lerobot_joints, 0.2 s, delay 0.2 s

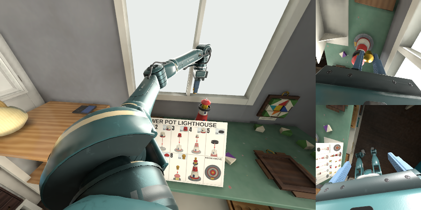R joints 112 28 -73 94 -67 115 -106, 403 -105 442, 0 0 -100, 0 -100 0, 110. L joints 104 55 -86 49 -93 107 139, 518 524 332, -1 -1 -100, 56 83 -2, 26. Torso joints 432. Base. Head 65 31. Camera 67 82 583, 36 78 -52, 91 -42 0
{"right_j1.pos": 111.9, "right_j2.pos": 28.1, "right_j3.pos": -72.9, "right_j4.pos": 93.7, "right_j5.pos": -66.9, "right_j6.pos": 114.7, "right_j7.pos": -106.3, "right_grip.pos": 100, "left_j1.pos": 104.1, "left_j2.pos": 55.2, "left_j3.pos": -86.4, "left_j4.pos": 48.7, "left_j5.pos": -93.4, "left_j6.pos": 107.5, "left_j7.pos": 139.1, "left_grip.pos": 24, "t1.pos": 431.6, "forward.pos": 0.0, "left.pos": 0.0, "turn_left.pos": 0.0, "pan.pos": 65.3, "tilt.pos": 31.3}

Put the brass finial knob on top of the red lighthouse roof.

{"right_j1.pos": 111.9, "right_j2.pos": 28.1, "right_j3.pos": -72.9, "right_j4.pos": 93.8, "right_j5.pos": -66.8, "right_j6.pos": 114.7, "right_j7.pos": -106.2, "right_grip.pos": 100, "left_j1.pos": 103.3, "left_j2.pos": 39.5, "left_j3.pos": -86.3, "left_j4.pos": 33.3, "left_j5.pos": -94.1, "left_j6.pos": 105.7, "left_j7.pos": 149.1, "left_grip.pos": 19, "t1.pos": 431.8, "forward.pos": 0.1, "left.pos": -0.1, "turn_left.pos": 0.0, "pan.pos": 65.3, "tilt.pos": 31.3}
